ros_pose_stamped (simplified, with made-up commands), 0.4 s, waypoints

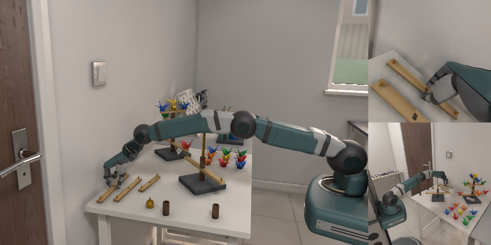R 813 258 15, -1 2 -100, 96 28 0, 7, tips 15 31 125, 16 61 125, 6 43 71. Base. Camera 108 1005 506, 47 -85 -23, -87 -49 3
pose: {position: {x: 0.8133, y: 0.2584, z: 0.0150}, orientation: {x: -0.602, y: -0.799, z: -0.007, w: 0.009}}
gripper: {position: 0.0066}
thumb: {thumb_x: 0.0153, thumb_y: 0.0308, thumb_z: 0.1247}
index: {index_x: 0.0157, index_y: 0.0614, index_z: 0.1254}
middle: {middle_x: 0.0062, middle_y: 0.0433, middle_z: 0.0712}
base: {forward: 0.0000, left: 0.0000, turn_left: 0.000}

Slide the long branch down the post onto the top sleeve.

pose: {position: {x: 0.8119, y: 0.2573, z: 0.0455}, orientation: {x: -0.601, y: -0.799, z: -0.007, w: 0.010}}
gripper: {position: 0.0000}
thumb: {thumb_x: 0.0163, thumb_y: 0.0395, thumb_z: 0.1227}
index: {index_x: 0.0167, index_y: 0.0536, index_z: 0.1235}
middle: {middle_x: 0.0063, middle_y: 0.0435, middle_z: 0.0662}
base: {forward: -0.0002, left: 0.0000, turn_left: 0.000}
